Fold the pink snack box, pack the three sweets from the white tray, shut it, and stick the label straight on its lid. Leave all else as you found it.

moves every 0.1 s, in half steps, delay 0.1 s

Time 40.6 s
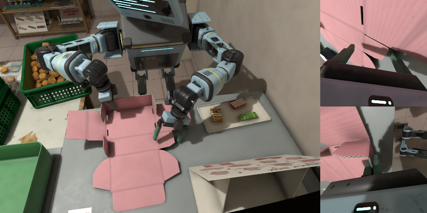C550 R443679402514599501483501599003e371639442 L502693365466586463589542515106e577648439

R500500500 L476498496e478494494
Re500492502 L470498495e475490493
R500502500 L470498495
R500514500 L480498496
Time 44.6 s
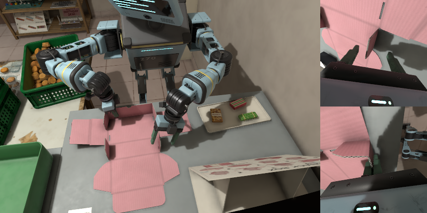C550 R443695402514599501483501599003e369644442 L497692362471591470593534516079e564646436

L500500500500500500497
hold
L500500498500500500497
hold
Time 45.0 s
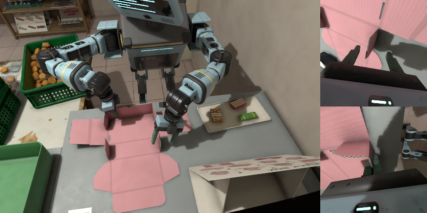C550 R443695402514599501483501599003e369644442 L497692361471591470593534516073e564646436

L500500500500500500497
hold
L500500500500500500497
hold
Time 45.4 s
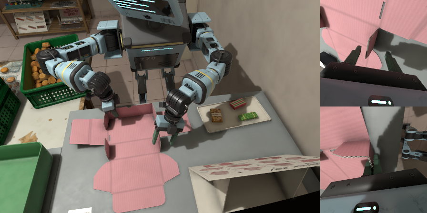C550 R443695402514599501483501599003e369644442 L497692361471591470593534516067e564646436

L500500500500500500497
hold
L500500500500500500497
hold
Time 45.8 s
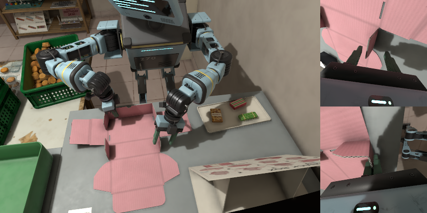C550 R443695402514599501483501599003e369644442 L497692361471591470593534516061e564646436

L500500500500500500497
hold
L500500500500500500497
hold
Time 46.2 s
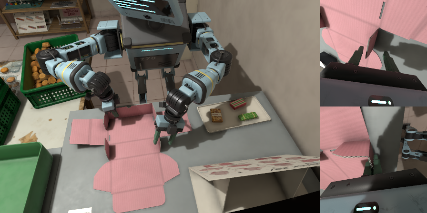C550 R443695402514599501483501599003e369644442 L497692361471591470593534516055e564646436

L500500500500500500497
hold
L500500500500500500497
hold
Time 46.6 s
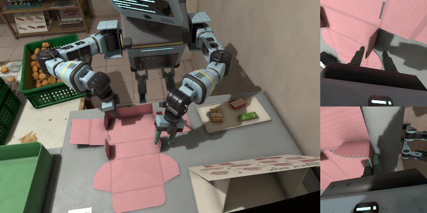C550 R443695402514599501483501599003e369644442 L497692361471591470593534516049e564646436

L500500500500500500497
hold
L500500500500500500497
hold
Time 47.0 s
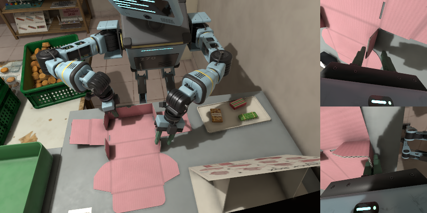C550 R443695402514599501483501599003e369644442 L497692361471591470593534516043e564646436

L500502500500500500497
hold
L500500500500500500497
hold
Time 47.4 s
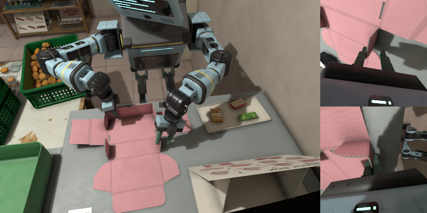C550 R443695402514599501483501599003e369644442 L497692361471591470593534516037e564646436

L500500500500500500497
hold
L500500500500500500497
hold
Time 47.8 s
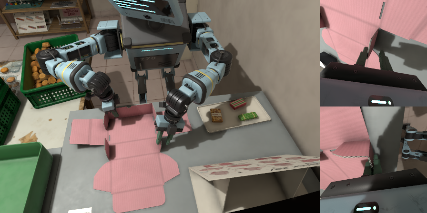C550 R443695402514599501483501599003e369644442 L497692361471591470593534516031e564646436

L500500500500500500497
hold
L500500500500500500497
hold
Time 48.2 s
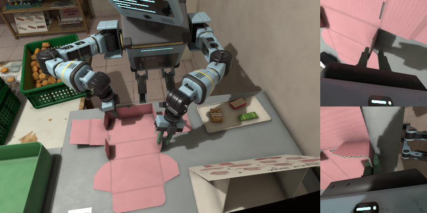C550 R443695402514599501483501599003e369644442 L497692361471591470593534516025e564646436

L500500500500500500497
hold
L500500500500500500497
hold
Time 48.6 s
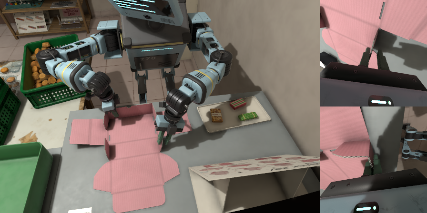C550 R443695402514599501483501599003e369644442 L497692361471591470593534516019e564646436

L500500500500500500497
hold
L500500500500500500497
hold
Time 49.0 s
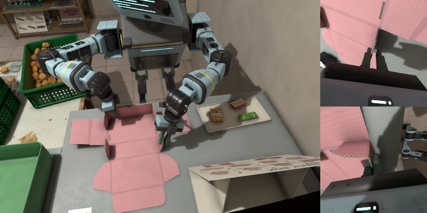C550 R443695402514599501483501599003e369644442 L497692362471591470593534516013e564646436

L500500500500500500497
hold
L500500500500500500497
hold
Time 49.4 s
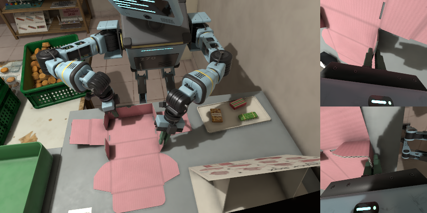C550 R443695402514599501483501599003e369644442 L497692362471591470593534516003e564646436

L500500500500500500497
L499492506490502497500
L496482516477506494500
L493476525471510493506
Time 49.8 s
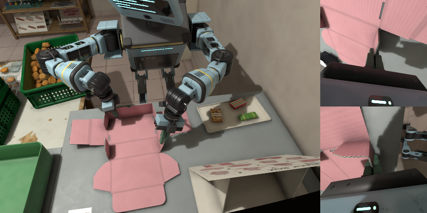C550 R443695402515599501483501599003e369645442 L497690363474589462594533512002e567644437

L493478533473514493500e541474514
L490482537479518492506e533476513
L486488541485520490506e519476510
R503500494 L484492545495522487506
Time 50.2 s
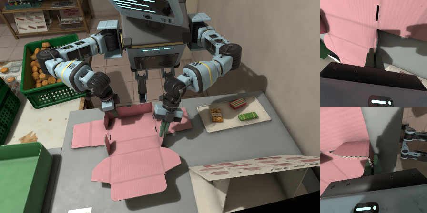C550 R442695403514599502482500598003e369645442 L497686370476582448597526497004e574638440

L485498547504522484506
R503500494 L485504547510522483500
R503500494498502500506 L485510547512520481506
L486514545510516481500
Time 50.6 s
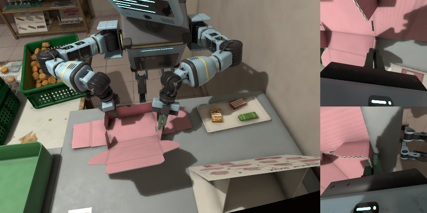C550 R442695403514599503481500598003e369645442 L496687378482587454598514488006e573635440

L488518543508512479506
L490526541508510481500
L493534533506508482506
L496540522505506488500
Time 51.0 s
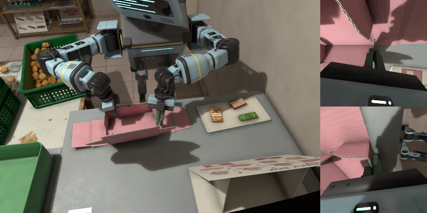C550 R442695403514599503481500598003e369645442 L494690385491589456599501484006e569633440

L499544512e492510495
L499546506
L500538502504502498506
L498534502
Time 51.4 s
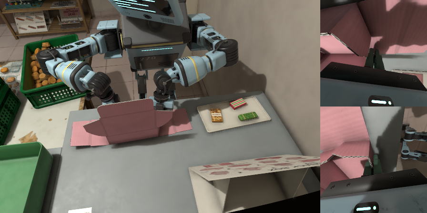C550 R443695403514599502482501598003e369644442 L494696387492590457599501483004e569635439

L498538500
L496536502502502496506
hold
L496528502
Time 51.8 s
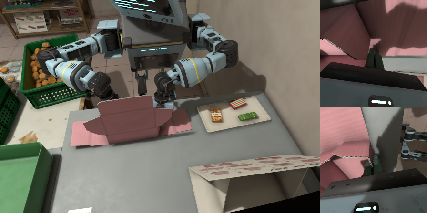C550 R443695403514599502482501598003e370644442 L494699387493590457599499483003e569636439

hold
R500502496500502498533
hold
hold
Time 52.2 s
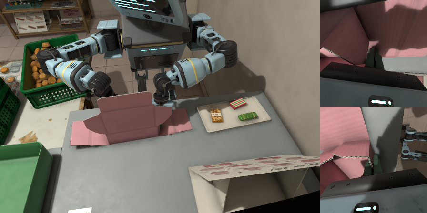C550 R443695402514599502482501598017e369644442 L494699387493590457599499483003e569637439

R500502498500502500500
hold
hold
R498500500
R498468498
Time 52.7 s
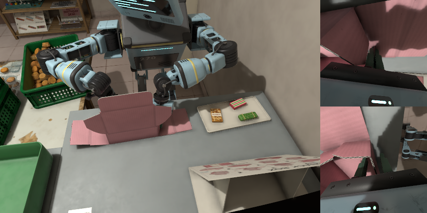C550 R443695402514599501483501599036e369644442 L494699387493590457598499483003e569637439

R498426498e506466503
R492408495500504500500e503460506
R483416490498510500500e497468512
R470436483494518497500e486476521
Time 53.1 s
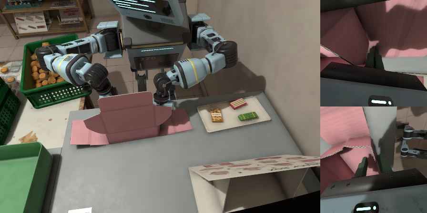C550 R442679402515599500485502599036e370637443 L494699387493590457598500483003e569637439

R456454478492526497497
R450470477492532495500
R452484477495534493497
R456494476497536494497
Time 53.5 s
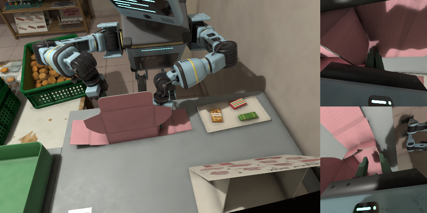C550 R432670398517598492506507600030e364637449 L494699387493590457598500483003e569637439

R460500478501536494497
R460504478501536492497
R458508478501534490497
R458512476503534490497
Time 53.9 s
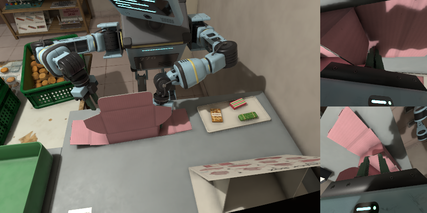C550 R423670394520597486533506594024e360639454 L494699387493590457598500483003e569637439

R458514476505534490497
R456518474505534488497
R455520471503532486497
R453522469504532484497e486510519
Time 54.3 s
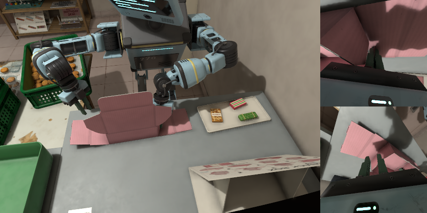C550 R414673388525596484556499583018e357643457 L494699387493590457598500483003e569637439

R453524469506532484497
R453522469505532486500
R453522471503532486497
R453524469504534484500
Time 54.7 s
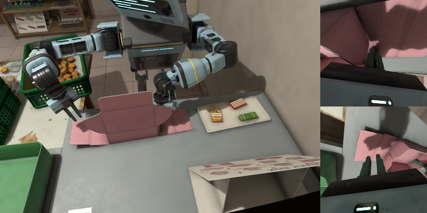C550 R404677382531593481574489567012e354645461 L494699387493590457598500483003e569637439

R453524469506534484497
R457524472505532486500
R461526472506532484497
R470532475508530483500
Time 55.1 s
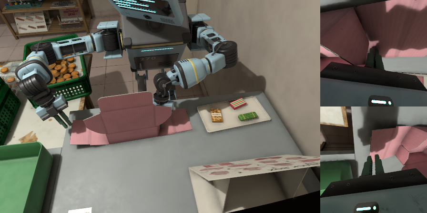C550 R394682376536590476586478546003e353648462 L494699387493590457598500483003e569637439

R484540480510528483497
R500546484510526481500
R509552487512526481500
R517552492510518485500e500508496
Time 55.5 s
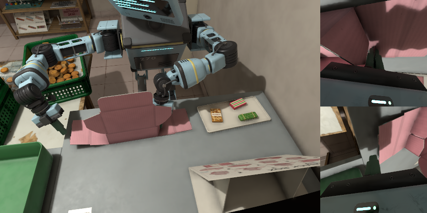C550 R391691372544586474589462525000e353652462 L494699387493590457598500483003e569637439

R522546498505510490500
R518528500502504496500
R506514501
hold
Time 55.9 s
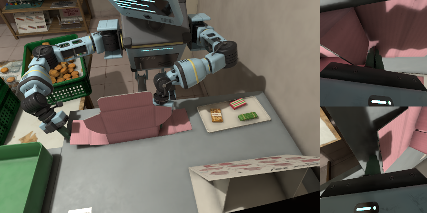C550 R395699372547584474588456517000e353652461 L494699387493590457598500483003e569637439

hold
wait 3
R498502496
hold
hold
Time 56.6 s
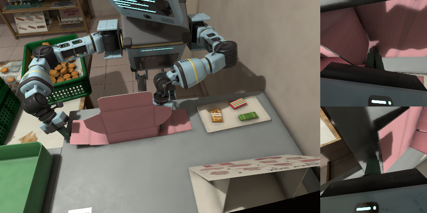C550 R395699372547584474588456517000e353653461 L494699387493590457598500483003e569637439

R514500501499502494500
R526498505497504488500
R528490505497504490500
R528478505497502494500
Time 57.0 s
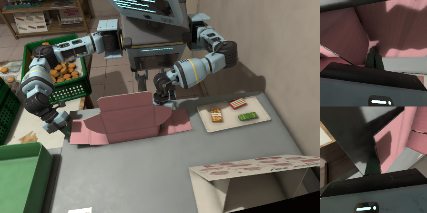C550 R399698373551581471586451516000e352653463 L494699387493590457598500483003e569637439

R530468501496502496500
R530458499498502498526
R534452499
R538450500498500500540
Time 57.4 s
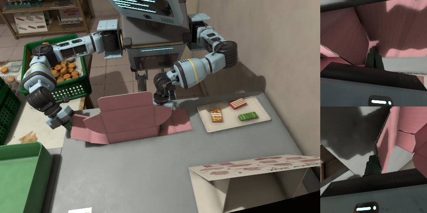C550 R406689373553579469585450516013e352651463 L494699387492590457598500483003e569637439

R540452502498500500539
R540454504e509480491
R542456506e509478487
R548460507e509480489
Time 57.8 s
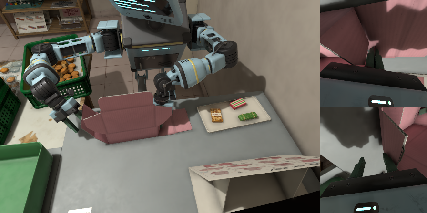C550 R415678375552579468585450516052e354648461 L494699387492590457598500483003e569637439

R554468507
R561476510
R567490511 L498516498501500494506
R569502511 L498516500501502494506
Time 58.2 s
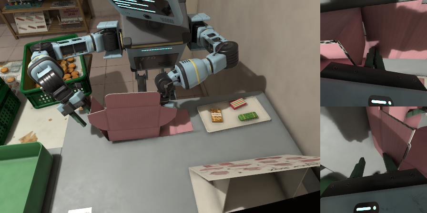C550 R427673377553579469585450516052e356645457 L494699387491590458599502483004e569637439

R558516508
R552530507
R544544506 L498516500500502496500
R534550505
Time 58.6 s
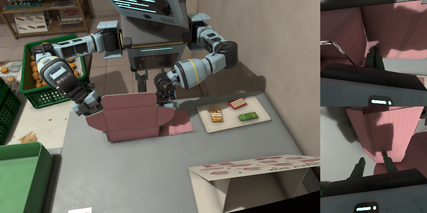C550 R438678378552579468585450516052e359645453 L494699387492590458599501483004e569637439

R520538504e505502494 L496516502500502498506
hold
L496514502
hold
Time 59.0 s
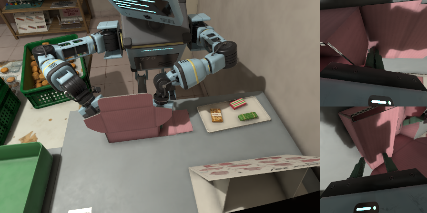C550 R441682379553579468585450516052e359646453 L494699386493590458599499484003e568637439

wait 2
R500516504499504514500
R501528508497506528500
R501532508496504536500
R497528506494504536500
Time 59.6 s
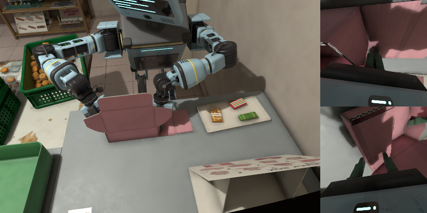C550 R441686381539586465592464514052e362643450 L494699387493590458599500483003e568637438

R492522501494502536500
R492520499494502536500
R492518497494502536500
R492516495494500536500e535474473
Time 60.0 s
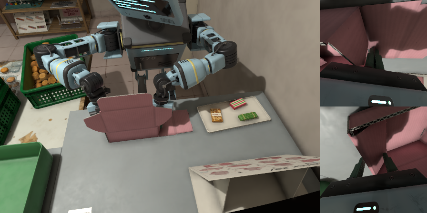C550 R440690381518590461598486514052e367640445 L494699387493590458599500483003e568637438

R493512493492500535500
R493510493492500535500
R493510493493500533500
R493510493493500529460
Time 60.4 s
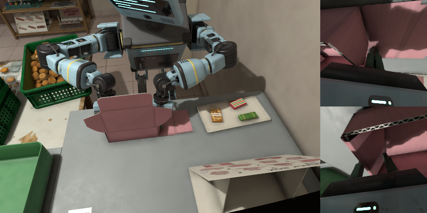C550 R439692380494590457598513514052e375635439 L494699387493590458599500483003e568637438

R494508495495500512460
R496508498499500494460
R504510500500498484490
R510514499502498482491
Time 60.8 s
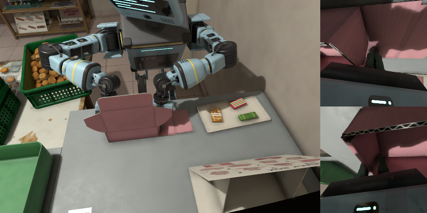C550 R436693379490588454598518513019e374636440 L494699387494590458599499484003e568637439

R504512496502500484477
R504512498500498482500
R502514498499500486500
R500514496499500490500
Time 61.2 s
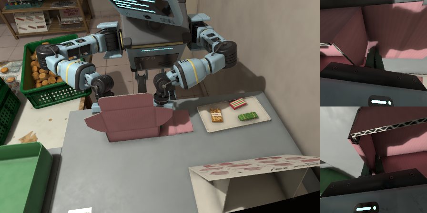C550 R437693379504589454599502514009e369640443 L495699387494590458599499484003e568637439

R498514496498500496500
hold
hold
R500526498500500498508e500500500
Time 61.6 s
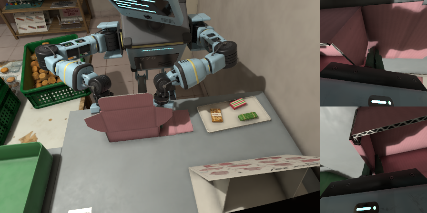C550 R437693379506589454599500513008e368640444 L495699387494590458599499484003e568637439

R500536500e498506500
R500546502
R502540502500500498508
R502534502
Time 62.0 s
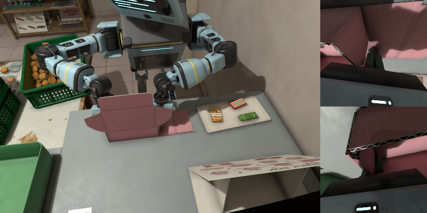C550 R437697379506589454599500512009e368641444 L494699387493590458599500484003e568637438

hold
hold
R502526498500500498516
hold
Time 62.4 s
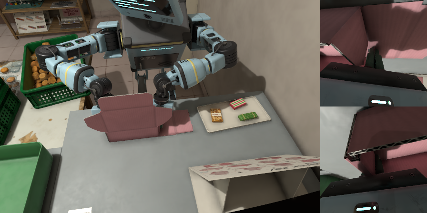C550 R437698379506589455599500512023e369641443 L494699387493590458599500484003e568637439

hold
R500524498496500500500
hold
hold
R500520498498500500516
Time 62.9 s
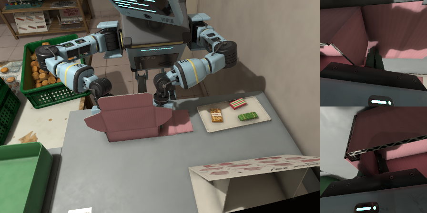C550 R437698379507590456599499513025e368641443 L494699387493590458599500484003e568637439

R500508502506500503500
R497492508516500504500
R499474510522500502500
R499466512524500502500
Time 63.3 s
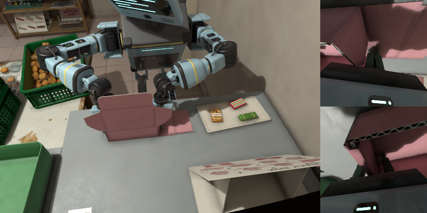C550 R437696381505594467599499513041e370639442 L494699387493590458599500483003e569637439

R499478508514500501500 L498514500
R500494500
R500500498
R500500498500500500500
R500500500500500500460 L498514500500502500490
